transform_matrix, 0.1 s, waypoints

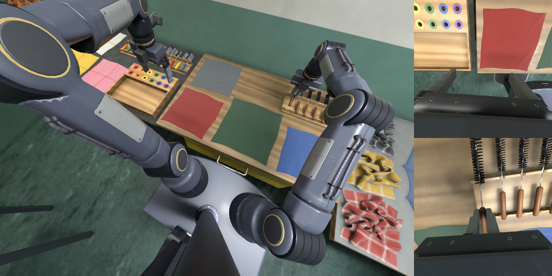R 660 -110 901, 0 0 -100, 3 -100 0, 13. L 325 428 1054, 0 0 -100, 0 -100 0, 110. Base. Head 30 66. Camera 25 30 1464, 35 20 -92, 50 -87 0
right matrix: 1.000 0.027 -0.002 0.660 0.027 -1.000 -0.001 -0.110 -0.002 0.001 -1.000 0.901; gripper: 0.013
left matrix: 1.000 0.000 -0.002 0.325 0.000 -1.000 -0.002 0.428 -0.002 0.002 -1.000 1.054; gripper: 0.110
base: 0.000 0.000 0.000
head: 0.519 1.154

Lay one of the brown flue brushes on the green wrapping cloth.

right matrix: 0.999 -0.053 -0.002 0.647 -0.053 -0.999 -0.005 -0.104 -0.002 0.005 -1.000 0.906; gripper: 0.010
left matrix: 1.000 0.000 -0.001 0.326 0.000 -1.000 -0.001 0.428 -0.001 0.001 -1.000 1.054
